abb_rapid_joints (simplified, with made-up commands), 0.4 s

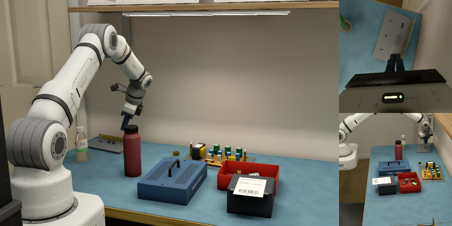R joints -4 53 69 29 55 62, 751 142 90, 8 41 -91, 96 23 19, 4. Torso joints 479. Base. Camera -681 -627 546, 90 36 -24, 37 -93 -2
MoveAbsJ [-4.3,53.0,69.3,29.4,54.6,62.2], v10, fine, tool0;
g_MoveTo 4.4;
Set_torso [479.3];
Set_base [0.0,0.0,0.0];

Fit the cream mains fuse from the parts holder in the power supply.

MoveAbsJ [-0.3,50.3,72.5,13.8,55.0,32.6], v300, fine, tool0;
g_MoveTo 0.0;
